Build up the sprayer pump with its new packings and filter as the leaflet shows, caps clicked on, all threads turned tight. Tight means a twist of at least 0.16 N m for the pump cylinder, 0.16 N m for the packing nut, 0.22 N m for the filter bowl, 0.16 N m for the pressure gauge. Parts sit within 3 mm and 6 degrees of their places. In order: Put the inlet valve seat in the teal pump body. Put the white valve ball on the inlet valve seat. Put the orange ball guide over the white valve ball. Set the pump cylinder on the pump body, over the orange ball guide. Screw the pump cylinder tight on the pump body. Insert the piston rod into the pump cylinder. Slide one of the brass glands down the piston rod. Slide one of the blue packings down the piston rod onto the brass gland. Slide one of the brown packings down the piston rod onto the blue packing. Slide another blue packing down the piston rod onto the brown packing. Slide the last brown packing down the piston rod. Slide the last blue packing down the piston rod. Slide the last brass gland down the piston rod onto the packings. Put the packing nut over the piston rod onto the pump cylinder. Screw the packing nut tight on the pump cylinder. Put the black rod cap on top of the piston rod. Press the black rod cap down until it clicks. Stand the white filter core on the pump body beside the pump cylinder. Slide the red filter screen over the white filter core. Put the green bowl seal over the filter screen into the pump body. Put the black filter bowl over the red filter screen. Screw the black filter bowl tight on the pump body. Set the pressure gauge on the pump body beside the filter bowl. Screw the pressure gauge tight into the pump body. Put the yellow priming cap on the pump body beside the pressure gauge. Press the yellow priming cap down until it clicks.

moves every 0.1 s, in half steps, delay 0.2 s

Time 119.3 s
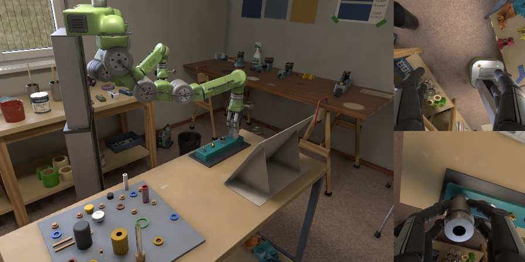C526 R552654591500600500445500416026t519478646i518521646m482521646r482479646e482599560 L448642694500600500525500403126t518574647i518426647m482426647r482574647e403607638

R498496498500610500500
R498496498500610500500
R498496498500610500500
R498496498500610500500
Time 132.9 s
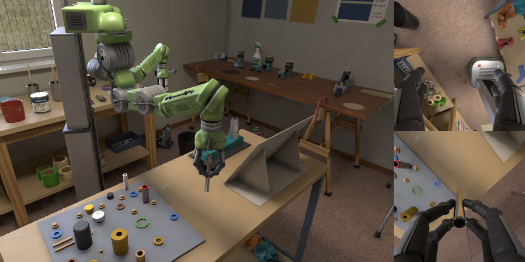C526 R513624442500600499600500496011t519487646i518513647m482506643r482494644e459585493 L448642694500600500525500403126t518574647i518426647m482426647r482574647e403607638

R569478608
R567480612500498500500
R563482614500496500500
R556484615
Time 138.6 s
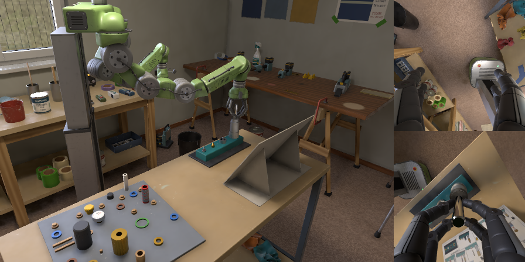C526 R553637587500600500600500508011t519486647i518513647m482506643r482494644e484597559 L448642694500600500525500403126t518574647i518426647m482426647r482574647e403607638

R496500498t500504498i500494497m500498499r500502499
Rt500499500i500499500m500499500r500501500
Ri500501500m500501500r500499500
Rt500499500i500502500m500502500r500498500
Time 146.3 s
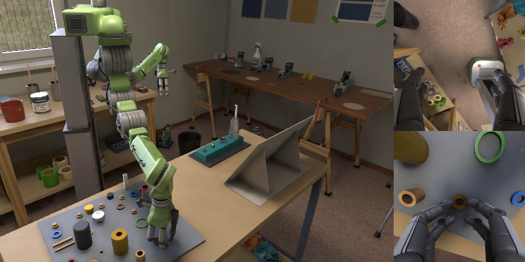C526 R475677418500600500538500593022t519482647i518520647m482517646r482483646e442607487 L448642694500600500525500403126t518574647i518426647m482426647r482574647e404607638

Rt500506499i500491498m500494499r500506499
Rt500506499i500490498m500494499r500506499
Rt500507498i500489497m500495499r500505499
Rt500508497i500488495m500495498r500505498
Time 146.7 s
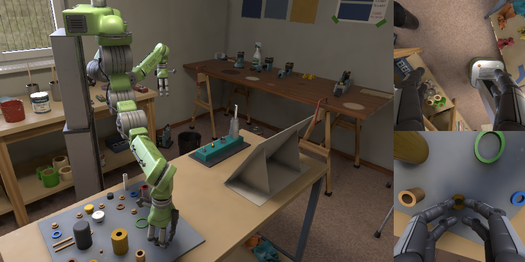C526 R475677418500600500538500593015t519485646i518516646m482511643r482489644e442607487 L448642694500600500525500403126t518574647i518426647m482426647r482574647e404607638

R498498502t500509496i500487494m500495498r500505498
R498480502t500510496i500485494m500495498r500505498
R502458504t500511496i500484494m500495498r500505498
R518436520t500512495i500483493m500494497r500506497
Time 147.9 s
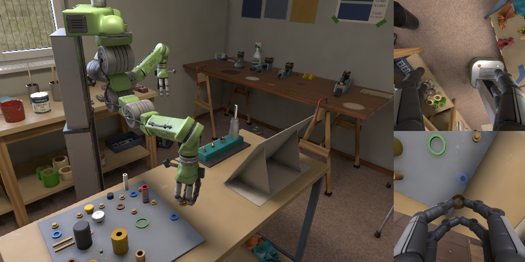C526 R496652442500600499538501593015t519484646i518515646m482506642r482494642e447602500 L448642694500600500525500403126t518574647i518426647m482426647r482574647e404607638

R571456604
R569458604
R567458606
R563460608502498498500
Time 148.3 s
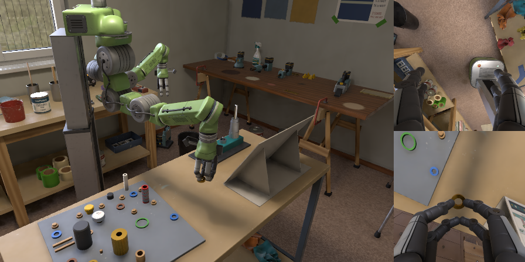C526 R512644464500600499538501593015t519484646i518515646m482506642r482494642e451599508 L448642694500600500525500403126t518574647i518426647m482426647r482574647e403607638

R563460608
R559462609
R557462611
R555464613
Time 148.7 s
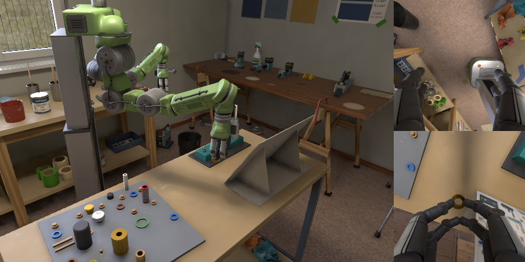C526 R526636486500600499537501593015t519484646i518515646m482506642r482494642e457595515 L448642694500600500525500403126t518574647i518426647m482426647r482574647e403607638

R553464613
R548466615
R546464616
R544466616
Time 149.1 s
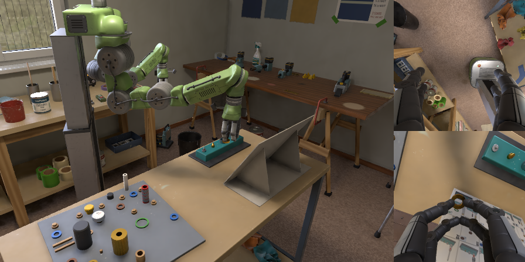C526 R537628510500600499537501593015t519484646i518515646m482506642r482494642e464591523 L448642694500600500525500403126t518574647i518426647m482426647r482574647e403607638

R542466616
R538468620
R536468619
R534470621
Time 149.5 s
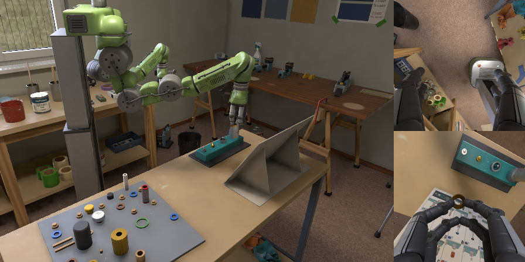C526 R547621535500600499537501593015t519484646i518515646m482506642r482494642e473586532 L448642694500600500525500403126t518574647i518426647m482426647r482574647e403607638

R532470621
R530472623
R528474621
R522478614
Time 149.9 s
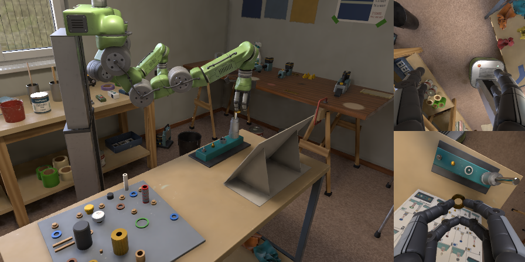C526 R554616561500600499537501593015t519484646i518515646m482506642r482494642e482580544 L448642694500600500525500403126t518574647i518426647m482426647r482574647e403607638

R517484602
R513492577
R508500549
R502504520
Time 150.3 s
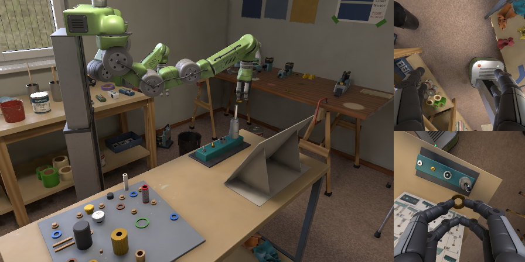C526 R559612582500600499537501593015t519484646i518515646m482506642r482494642e490575558 L448642694500600500525500403126t518574647i518426647m482426647r482574647e403607638

Re496470502
R498498496
hold
hold
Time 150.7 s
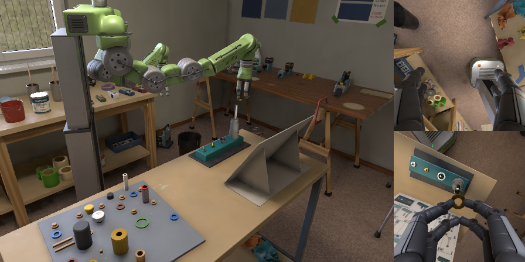C526 R560612589500600500537500593015t519484646i518515646m482506642r482494642e492575562 L448642694500600500525500403126t518574647i518426647m482426647r482574647e403607638

hold
hold
R497500494
hold
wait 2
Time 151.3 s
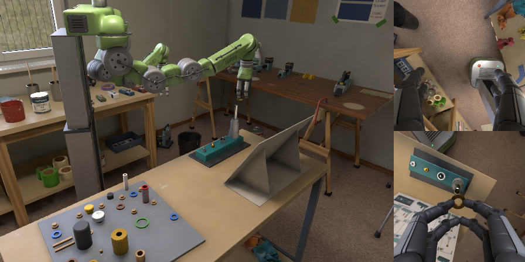C526 R560612589500600500537500593015t519484646i518515646m482506642r482494642e492575562 L448642694500600500525500403126t518574647i518426647m482426647r482574647e403607638

R490506499500498502500
R482514502500498504500
R480522502502500504500e494510499
R486526501502500504500e494508497
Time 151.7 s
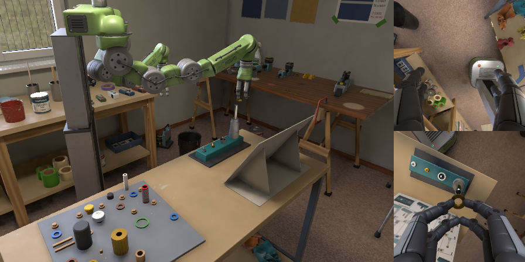C526 R559614589499600500536500593015t519484646i518515646m482506642r482494642e492575561 L448642694500600500525500403126t518574647i518426647m482426647r482574647e403607638

R490524499e496504498 Le502502502
R494520499e500506500
R498518498e502512500
R498522498e502516500
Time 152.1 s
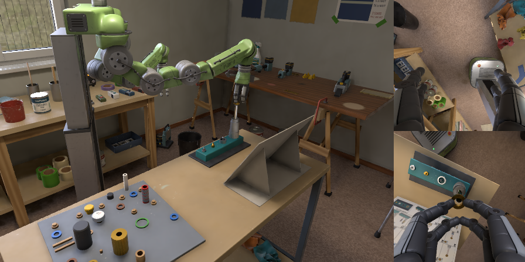C526 R557619590497600500536501593015t519484646i518515646m482506642r482494642e490577561 L448642694500600500525500403126t518574647i518426647m482426647r482574647e403607638

R498528498e498520500
R496536498
R496546498
R496552498
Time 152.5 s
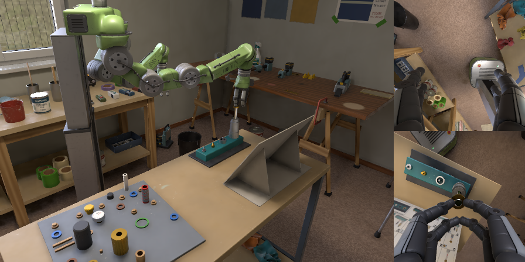C526 R557624590497600500536501593015t519484646i518515646m482506642r482494642e489580561 L448642694500600500525500403126t518574647i518426647m482426647r482574647e403607638

R498548498
R498540498
R498530498
R496522498
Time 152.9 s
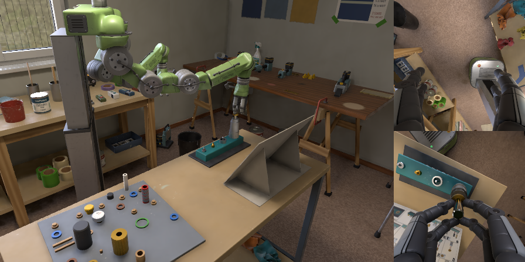C526 R557634590497600500536501593015t519484646i518515646m482506642r482494642e489587561 L448642694500600500525500403126t518574647i518426647m482426647r482574647e403607638

R496510498
hold
hold
hold
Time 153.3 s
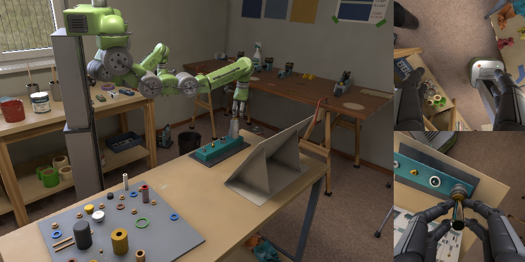C526 R557639590497600501536501593015t519484646i518515646m482506642r482494642e488590561 L448642694500600500525500403126t518574647i518426647m482426647r482574647e403607638

Rt500511495i500485493m500496498r500504498
R498498498t500503498i500494497m500504501r500496501
Rt500495500i500505500m500514504r500486504
Rt500492501i500509501m500517505r500483505
Rt500491501i500511501r500486503
Rt500495501i500506501m500507501
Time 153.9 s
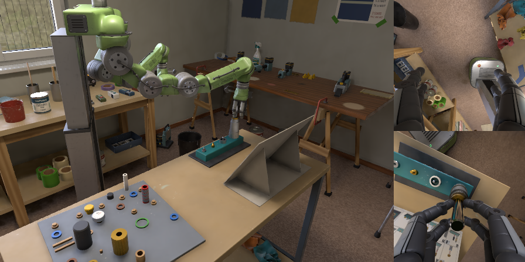C526 R557639590497600501536501593016t519483646i518515645m482510643r482490643e488590561 L448642694500600500525500403126t518574647i518426647m482426647r482574647e403607638

Rr500497500
hold
Rt500501500
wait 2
R498476498500500496500t500498500i500502500m500502500r500498500
R496448498499500494500
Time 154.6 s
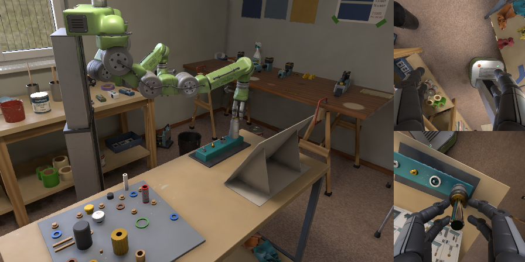C526 R557639590497600501536501593032t519476647i518524647m482524646r482476646e488590561 L448642694500600500525500403126t518574647i518426647m482426647r482574647e403607638

R496416496m500502500r500498500
R497398488
R498398456
R497418421
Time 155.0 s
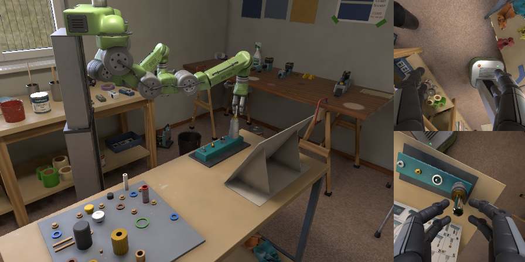C526 R557629590500600500536500593036t519474647i518526647m482525646r482475646e488587561 L448642694500600500525500403126t518574647i518426647m482426647r482574647e403607638

R493450389
R489474373
R483496366
R479510366
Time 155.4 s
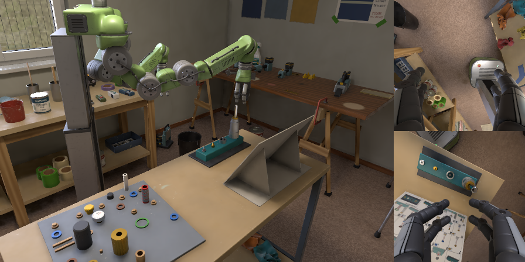C526 R556612576500600500536500593036t519474647i518526647m482526646r482474646e487576554 L448642695500600500525500403126t518574647i518426647m482426647r482574647e403607638

R473520367498498502500
R469524371
R465528375
R460532376
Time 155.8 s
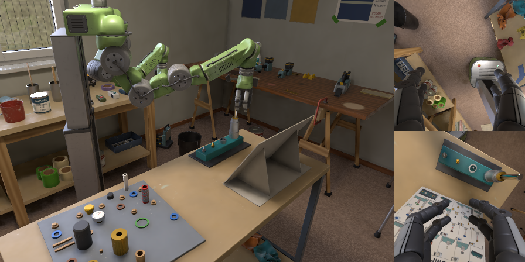C526 R553613548500600500536500593036t519474647i518526647m482526646r482474646e481577540 L448642694500600500525500403126t518574647i518426647m482426647r482574647e403607638

R454536378e456516450
R450538381
R446540385
R443544389
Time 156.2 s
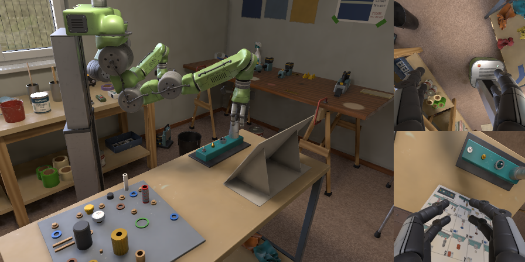C526 R545619522500600500535500594036t519474647i518526647m482526646r482474646e472582528 L448642694500600500525500403126t518574647i518426647m482426647r482574647e403607638

R441544393
R437544394
R430546398
R428548402
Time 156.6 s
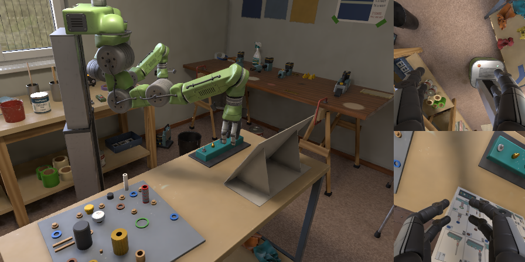C526 R535627501500600500535500594036t519474647i518526647m482526646r482474646e463588520 L448642694500600500525500403126t518574647i518426647m482426647r482574647e403607638

R426552405e462544475
R423552409e462544477
R419556413
R417554415
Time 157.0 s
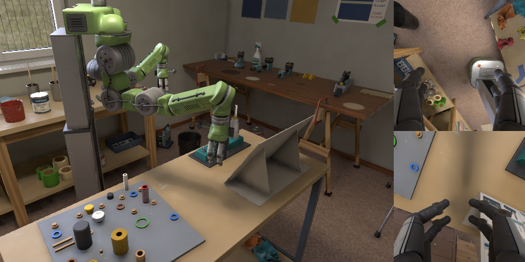C526 R521637480500600500535500594036t519474647i518526647m482526646r482474646e454596514 L448642694500600500525500403126t518574647i518426647m482426647r482574647e403607638

R414560420
R414562424
R417562435500498500500
R427558444
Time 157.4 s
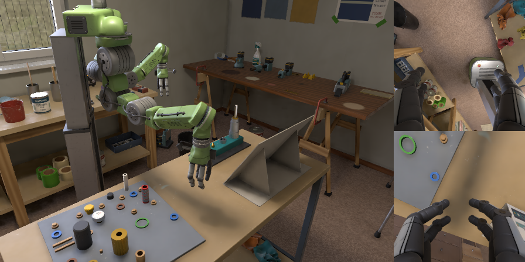C526 R502651459500600500535500594036t519474647i518526647m482526646r482474646e446603510 L448642694500600500525500403126t518574647i518426647m482426647r482574647e403607638

R445550461
R466536477
R483518491
hold
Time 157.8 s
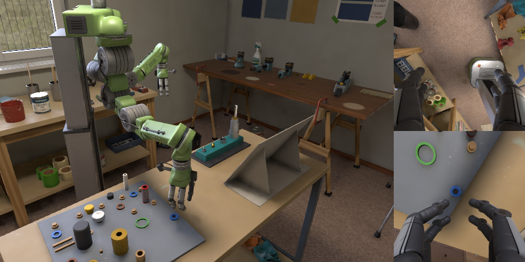C526 R488663447500600501534499594036t519474647i518526647m482526646r482474646e440609507 L448642694500600500525500403126t518574647i518426647m482426647r482574647e404607638

hold
hold
hold
hold
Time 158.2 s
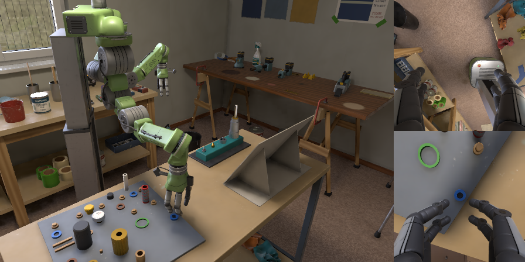C526 R486666446500600500534500594036t519474647i518526647m482526646r482474646e440610507 L448642694500600500525500403126t518574647i518426647m482426647r482574647e404607638

R498500502
R500500504
hold
hold
hold
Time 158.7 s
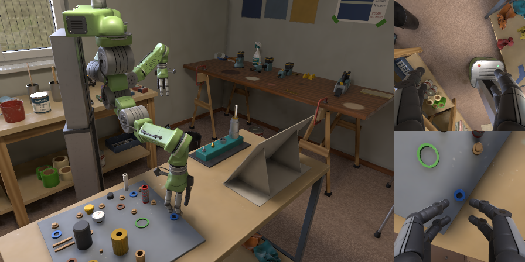C526 R486666446500600500534500594036t519474647i518526647m482526646r482474646e440611507 L448642694500600500525500403126t518574647i518426647m482426647r482574647e404607638

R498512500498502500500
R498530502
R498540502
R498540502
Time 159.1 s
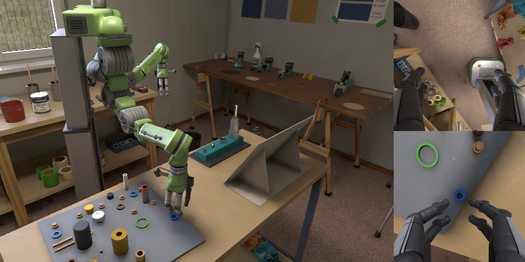C526 R486668446500600500535501594036t519474647i518526647m482526646r482474646e440611507 L448642694500600500525500403126t518574647i518426647m482426647r482574647e404607638

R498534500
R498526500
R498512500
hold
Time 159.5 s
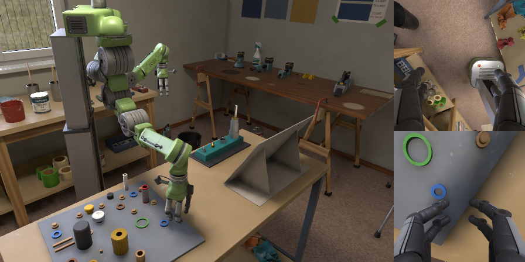C526 R486675446500600500535500594036t519474647i518526647m482526646r482474646e439615508 L448642694500600500525500403126t518574647i518426647m482426647r482574647e404607638

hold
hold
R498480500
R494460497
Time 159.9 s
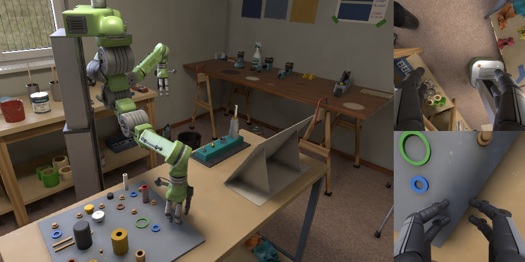C526 R486677446500600499535501594036t519474647i518526647m482526646r482474646e439615508 L448642694500600500525500403126t518574647i518426647m482426647r482574647e404607638

R476442480500502500500
R455438460
R440450447500502500500e490466473
R436472444500502500500
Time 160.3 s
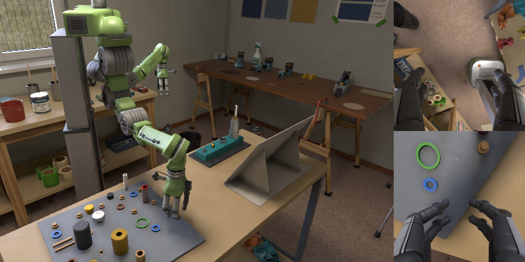C526 R483668443500600499536501593036t519474647i518526647m482526646r482474646e439613507 L448642694500600500525500403126t518574647i518426647m482426647r482574647e404607638

R450498456500502500500
R470518475
R489514491
R496504498
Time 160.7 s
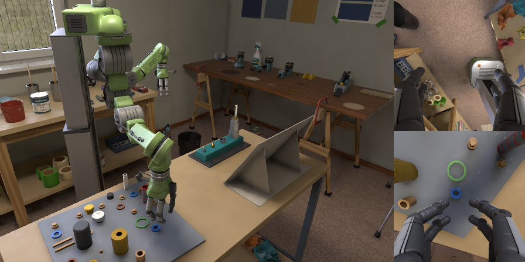C526 R472665434500600500537500593036t519474647i518526647m482526646r482474646e437608502 L448642694500600500524500403126t518574647i518426647m482426647r482574647e403607638

hold
hold
R496514500
R496530500
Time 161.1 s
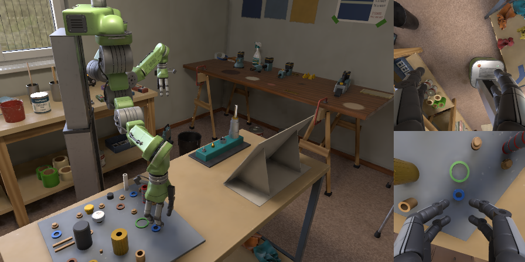C526 R471666433500600500537500593036t519474647i518526647m482526646r482474646e436609501 L448642694500600500525500403126t518574647i518426647m482426647r482574647e403607638

R496540500
R498540500500500500500
R498536500
R500526502
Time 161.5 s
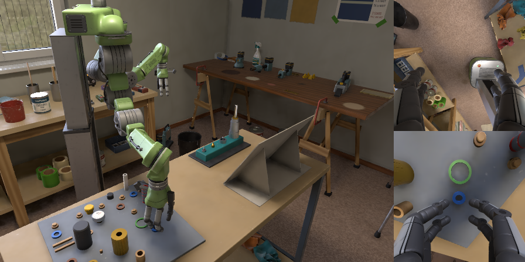C526 R471673432500600500537500593036t519474647i518526647m482526646r482474646e436611501 L448642694500600500525500403126t518574647i518426647m482426647r482574647e403607638

R500514502
hold
hold
hold
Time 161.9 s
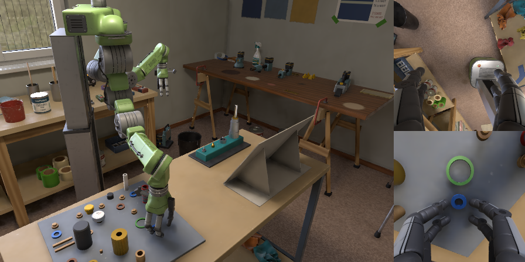C526 R471677432500600500537500593036t519474647i518526647m482526646r482474646e436613501 L448642694500600500525500403126t518574647i518426647m482426647r482574647e403607638

Rt500506500i500494500m500495500r500505500
Rt500512500i500488500m500489500r500511500
Rt500513500i500487500m500488500r500512500
Rt500502499i500497499m500498499r500502499
Rt500504497i500491496m500496497r500504497
Ri500492496
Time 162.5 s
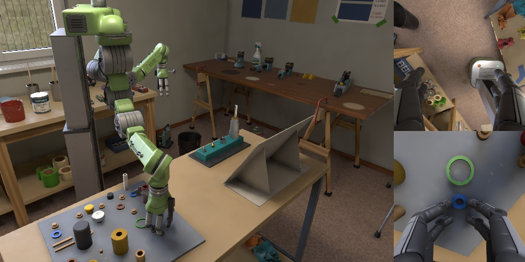C526 R471677432500600500537500593022t519482648i518520648m482518647r482482647e436613501 L448642694500600500525500403126t518574647i518426647m482426647r482574647e403607638

R498500500t500507498i500490497m500493498r500507498
Rt500507499i500491498m500493499r500507499
Rt500508498i500490497m500493499r500507499
Rt500508497i500488496m500495498r500506498
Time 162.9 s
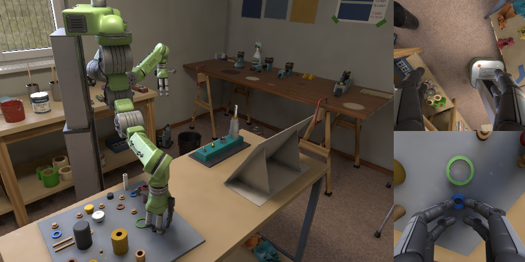C526 R471677432500600500537500593015t519484645i518515645m482514644r482486644e436613501 L448642694500600500525500403126t518574647i518426647m482426647r482574647e403607638

Rt500509496i500487495m500495498r500505498
Rt500510496i500486494m500496498r500504498
Rt500511496i500484494m500495498r500505498
Rt500512495i500483493m500494497r500506497
R498490502i500482492m500493497r500507497
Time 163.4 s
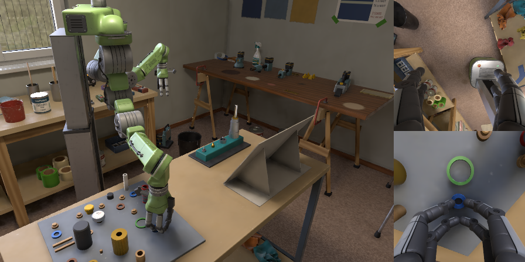C526 R471677432500600500537500593014t518485646i518515646m482507642r482493642e436613501 L448642694500600500525500403126t518574647i518426647m482426647r482574647e403607638

R498468502
R509444511
R530430529
R552428551
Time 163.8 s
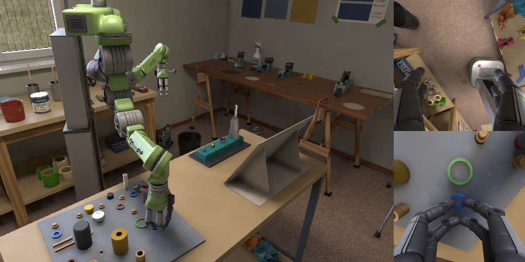C526 R471673433500600500537500593014t518485646i518515646m482506642r482494642e436612501 L448642694500600500525500403126t518574647i518426647m482426647r482574647e403607638

R570434570
R581440583502502500500
R585444588
R583450589
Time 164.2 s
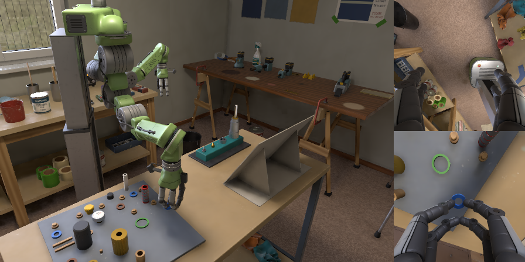C526 R481660442500600499537501593014t518485646i518515646m482506642r482494642e438608506 L448642694500600500525500403126t518574647i518426647m482426647r482574647e403607638

R580452593
R580454595
R578454597502502500500
R576456599
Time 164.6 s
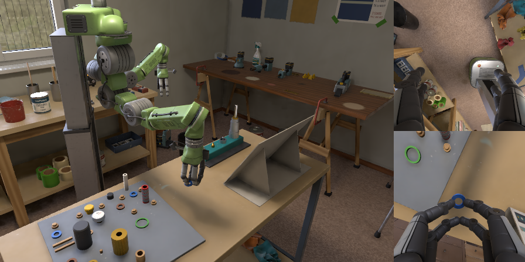C526 R499650461500600499538501592014t518485646i518515646m482506642r482494642e443605512 L448642694500600500525500403126t518574647i518426647m482426647r482574647e403607638

R572458602
R569458604
R567458606
R565460606
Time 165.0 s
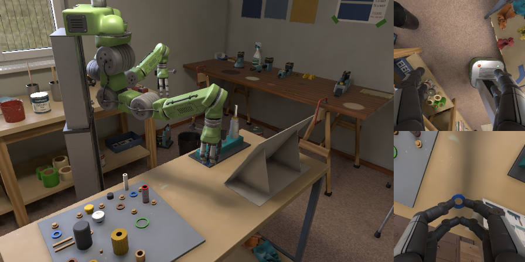C526 R517639484499600499539501592014t518485646i518515646m482506642r482494642e450600517 L448642694500600500525500403126t518574647i518426647m482426647r482574647e403607638

R563460608
R559462609500502498500
R557462611
R555464613
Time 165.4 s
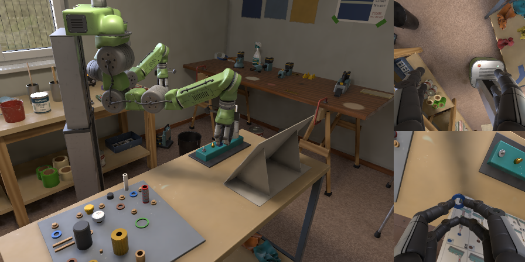C526 R531631507499600499539501592014t518485646i518515646m482506642r482494642e459595523 L448642694500600500525500403126t518574647i518426647m482426647r482574647e403607638

R552464615
R548464617
R546464618502502498500
R542466618
